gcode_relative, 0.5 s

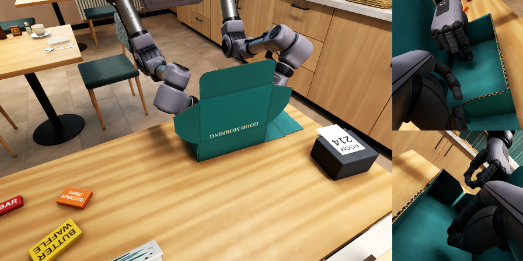R 554 -23 53, 4 31 -95, 4 95 31, 0, tips 15 39 125, 21 51 126, 5 51 125, -11 40 66, -27 38 59. L 553 115 80, -8 -11 -99, -38 92 -7, 2, tips 14 -32 109, 21 -53 109, 5 -45 63, -12 -43 56, -28 -40 51. Base. Camera 1101 -300 567, -71 25 -66, 36 93 -4

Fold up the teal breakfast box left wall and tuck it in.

T1 G91 G1 X-1.3 Y3.9 Z-41.8
T1 M100 (thumb) 1.5 11.0 -5.1
T1 M100 (index) -0.1 -5.4 -3.0
T1 M100 (middle) 0.0 -6.0 -3.0
T1 M100 (ring) 0.1 0.4 -4.1
T1 M100 (little) 0.4 -0.7 -2.4
T2 G91 G1 X7.0 Y63.7 Z5.2 A-2.8 B-13.6 C-18.0 S16.3
T2 M100 (thumb) 0.5 4.0 -0.2
T2 M100 (index) 0.5 -9.1 -0.1
T2 M100 (middle) 0.0 1.0 7.6
T2 M100 (ring) 0.3 1.8 7.7
T2 M100 (little) 0.3 1.4 6.0
